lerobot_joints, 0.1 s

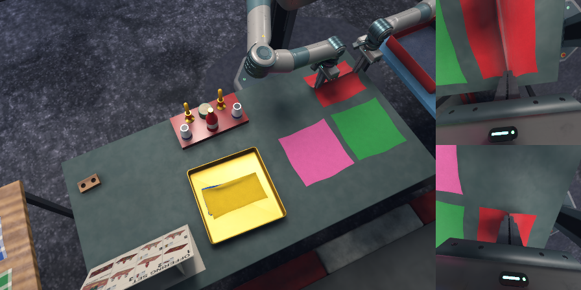R joints 90 33 -103 123 -98 78 2, 479 -110 55, 0 1 -100, -100 1 0, 2. L joints 75 32 -85 121 77 -94 -2, 484 104 55, 0 0 -100, -100 1 0, 2. Torso joints 679. Base. Camera 1063 -849 1274, -38 13 -92, 41 91 -4
{"right_j1.pos": 89.6, "right_j2.pos": 32.5, "right_j3.pos": -103.1, "right_j4.pos": 122.9, "right_j5.pos": -98.1, "right_j6.pos": 78.5, "right_j7.pos": 1.7, "right_grip.pos": 2, "left_j1.pos": 74.7, "left_j2.pos": 32.1, "left_j3.pos": -84.5, "left_j4.pos": 121.5, "left_j5.pos": 77.4, "left_j6.pos": -94.3, "left_j7.pos": -2.0, "left_grip.pos": 2, "t1.pos": 679.1, "forward.pos": 0.0, "left.pos": 0.0, "turn_left.pos": 0.0}

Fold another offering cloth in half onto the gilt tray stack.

{"right_j1.pos": 92.8, "right_j2.pos": 32.4, "right_j3.pos": -100.8, "right_j4.pos": 120.7, "right_j5.pos": -92.8, "right_j6.pos": 80.7, "right_j7.pos": -1.2, "right_grip.pos": 2, "left_j1.pos": 78.0, "left_j2.pos": 31.6, "left_j3.pos": -82.2, "left_j4.pos": 119.7, "left_j5.pos": 81.8, "left_j6.pos": -96.3, "left_j7.pos": -3.4, "left_grip.pos": 2, "t1.pos": 679.1, "forward.pos": 0.0, "left.pos": -0.1, "turn_left.pos": 0.0}
